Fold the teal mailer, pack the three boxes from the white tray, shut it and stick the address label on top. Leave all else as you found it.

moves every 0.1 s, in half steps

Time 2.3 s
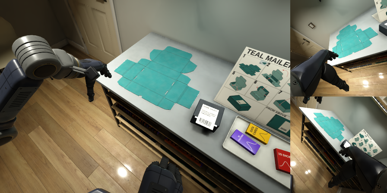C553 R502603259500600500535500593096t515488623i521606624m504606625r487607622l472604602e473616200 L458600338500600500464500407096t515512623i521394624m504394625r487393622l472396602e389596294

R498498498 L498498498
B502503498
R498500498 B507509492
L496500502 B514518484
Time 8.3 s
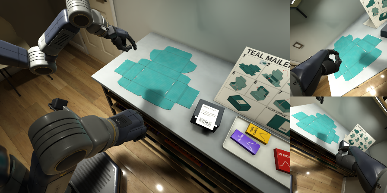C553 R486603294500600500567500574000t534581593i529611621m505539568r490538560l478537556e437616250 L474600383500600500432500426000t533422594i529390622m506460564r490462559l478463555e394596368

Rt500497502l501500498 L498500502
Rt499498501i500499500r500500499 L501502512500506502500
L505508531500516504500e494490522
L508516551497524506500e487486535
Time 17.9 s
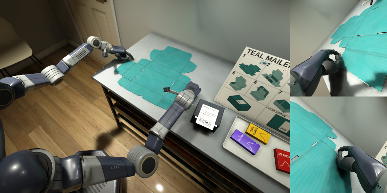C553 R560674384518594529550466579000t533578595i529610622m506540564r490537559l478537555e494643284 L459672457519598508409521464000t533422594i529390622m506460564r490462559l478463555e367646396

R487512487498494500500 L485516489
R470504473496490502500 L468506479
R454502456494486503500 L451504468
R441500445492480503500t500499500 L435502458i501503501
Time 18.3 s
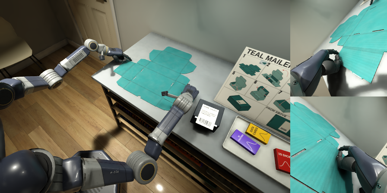C553 R555675379516595528545467583000t533579594i529613620m506540564r490537559l478537555e493647278 L453673453520598508409522464000t533422594i529387620m506460564r490462559l478463555e362651393

R433498440492478503500i500496502 L430502454i501504501
R431498440492476503500i500495502e489526443 L430502454i501505502e446536469
R433500440492476503500i500495502e489520447 L430504454498500502500i500505502
R433500440490476505500i500494502 L430504454i500506502
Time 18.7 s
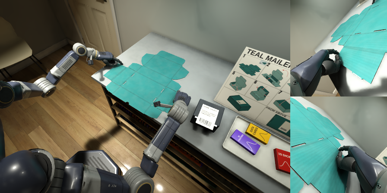C553 R541674366510596526531472591000t533578594i528612621m506540564r490537559l478537555e490654265 L438673443521598508410522464000t533422594i530388620m506460564r490462558l478463555e350660386

R433500440490476505500i501495502 L430502454i499506502
R435500442490478505500i501494502 L434502456i499506502
R446500451492482503500i501494502 L445504463
R461496464494486503500 L460502476
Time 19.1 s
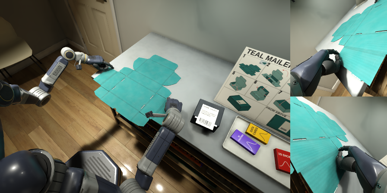C553 R528673354505597523517477596000t533578594i529611621m506540564r490537559l478537555e485658257 L425673434521597508410522463000t533422594i529389621m506460564r490462559l478463555e343668376

R482478476496496502500i500494502 L486488501501508494500i500506502
R493458489498508500500e515484491 L510476525503516484500
R459462506500516500500i500499500 L532482543504520480500i500501500
R412482522502518500500i500503499 L546500550506522478500i500496499
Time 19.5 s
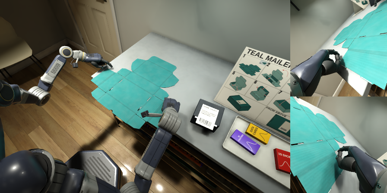C553 R522667352505598521521478595000t533578594i529605623m506540564r490537559l478537555e485658254 L427670438531595507409531473000t533422594i529395623m506460564r490462558l478463555e343666378

R391496533504520498500i500504499 L554510553506520476500
R389502534504520498500 L555514555506520476500
R389504534502518498500 L557514555506520476500
R389506534502518498500 L556512551506518478500
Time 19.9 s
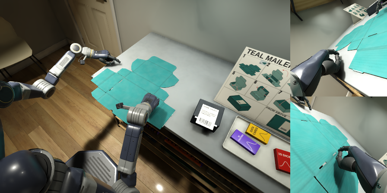C553 R498667359510597523535475591000t533578594i529609622m506540564r490537559l478537555e477666259 L440673450547588504413547489000t533422594i529391622m506460564r490462558l478463555e351660387

R389504534504518500500e474520542 L536506529503512486500
R391504533504518500500e480512548 L511502507503504494500
R391504533502518498500e483508559
R389504534502520498500e484500569 L498498498
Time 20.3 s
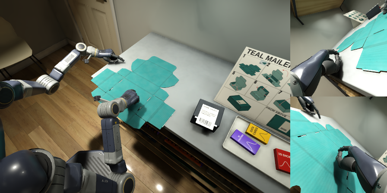C553 R477668366513596523545473585000t533578594i529609622m506540564r490537559l478537555e471670270 L445674454553585503415553494000t533422594i529391622m506460564r490462558l478463555e356657390

R391504535504520498500e485494579
R401504533504518498500
R438502521
hold
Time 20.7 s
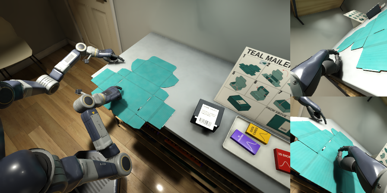C553 R454669374517596524556471577000t533578594i529609622m506540564r490537559l478537555e468669285 L445674455553585503415553494000t533422594i529391622m506460564r490462558l478463555e356657390

R500500496500500500500
hold
hold
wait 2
R500498498
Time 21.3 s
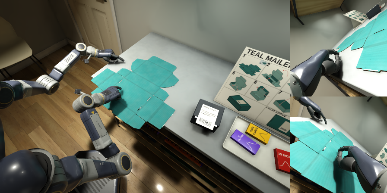C553 R454669374517596523556471577000t533578594i529609622m506540564r490537559l478537555e468669285 L445674454553585503415553494000t533422594i529391622m506460564r490462558l478463555e356657390

hold
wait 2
R505514494502502498500
R509530493
R511536491504504498500
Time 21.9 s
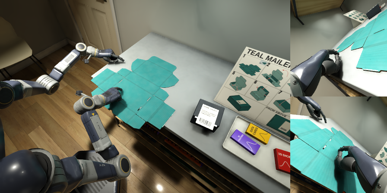C553 R455672374518595524557470577000t533578594i529609622m506540564r490537559l478537555e466670282 L445674454553585503415553494000t533422594i529391622m506460564r490462558l478463555e356657390

R511534493506504497500
R508530495513504489500i499499500
R510528499520502482500e469522445 L504498498
R508526501524502480500e463522441 L518498498500506504500
